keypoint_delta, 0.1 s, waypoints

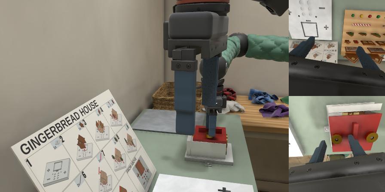R 216 340 847, 0 100 0, 8 0 100, 58. L 70 108 340, 0 100 0, -43 0 -90, 110. Base. Camera 453, 0 25 97, 100 2 0

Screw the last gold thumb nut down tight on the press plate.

R551442547501501497500500506 L501500500499499500499500500 B500500500
